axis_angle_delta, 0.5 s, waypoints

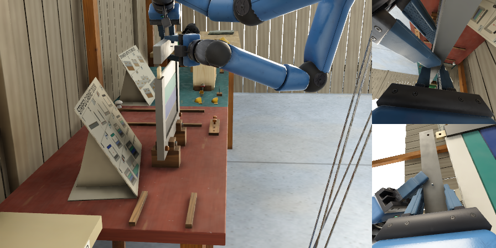R 602 -236 378, 70 -71 0, 0 1 -100, 49. L 614 -281 402, 0 -57 -82, 100 0 0, 21. Base. Camera 431 1147 555, 8 -95 -30, -100 -8 -1

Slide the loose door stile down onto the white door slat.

right position: 0.1 0.0 0.1; gripper: 7.6
left position: 0.0 0.0 0.0; rotation: -0.17 0.14 0.98 0.1; gripper: 0.0
base: 0.0 0.0 0.0
